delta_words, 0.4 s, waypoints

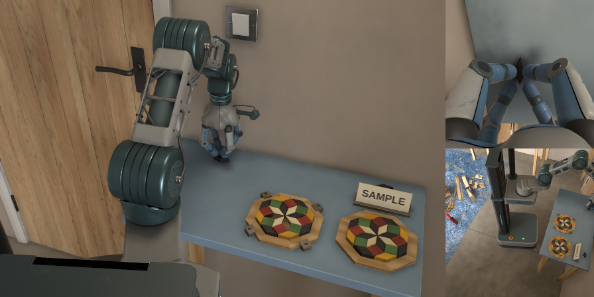R -13 783 1093, 0 100 0, -91 0 -42, 20, tips 0 -19 158, 19 0 157, 0 20 157, -20 0 157. Base. Camera 1626, -1 58 81, 100 1 0

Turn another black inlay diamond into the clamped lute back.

R down 16 cw 1 close 13t500507499i496500501m500494500r506500500 B500500500
